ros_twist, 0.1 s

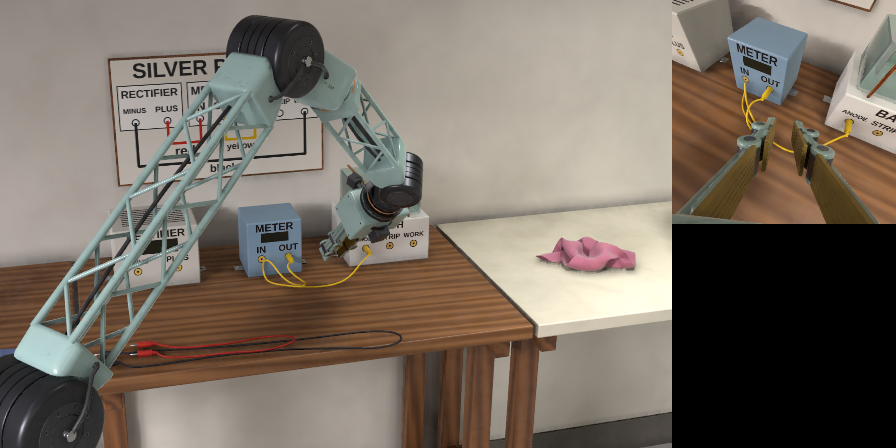R 1010 -152 103, 50 53 -68, 74 -67 2, 27. Base. Camera -991 -697 948, 90 25 -35, 26 -97 0

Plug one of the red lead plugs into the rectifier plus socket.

twist: {linear: {x: -0.197, y: 0.122, z: 0.003}, angular: {x: -0.07, y: -0.04, z: 0.67}}
gripper: {position: 0.027}
cmd_vel: {linear: {x: 0.000, y: 0.000}, angular: {z: 0.00}}
